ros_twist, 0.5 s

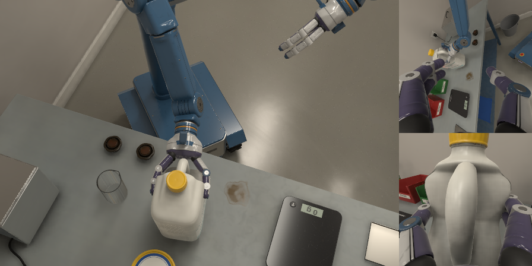R 780 -234 1085, 87 -48 -12, -47 -88 10, 111, tips 0 -62 146, 12 67 148, -12 65 147. L 617 140 1260, -6 -83 -55, -61 47 -64, 78, tips 0 48 146, 12 -46 147, -12 -46 147. Camera 1166 -308 2036, -47 17 -87, 41 91 -5

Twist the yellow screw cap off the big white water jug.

right_twist: {linear: {x: -0.052, y: 0.097, z: -0.001}, angular: {x: -0.01, y: 0.00, z: 0.69}}
right_gripper: {position: 0.096}
right_thumb: {thumb_x: 0.000, thumb_y: 0.000, thumb_z: 0.000}
right_index: {index_x: 0.000, index_y: 0.000, index_z: 0.000}
right_middle: {middle_x: 0.000, middle_y: 0.000, middle_z: 0.000}
left_twist: {linear: {x: 0.004, y: -0.013, z: 0.003}, angular: {x: 0.35, y: -0.58, z: -0.59}}
left_gripper: {position: 0.080}
left_thumb: {thumb_x: 0.000, thumb_y: 0.000, thumb_z: 0.000}
left_index: {index_x: 0.000, index_y: 0.000, index_z: 0.000}
left_middle: {middle_x: 0.000, middle_y: 0.000, middle_z: 0.000}
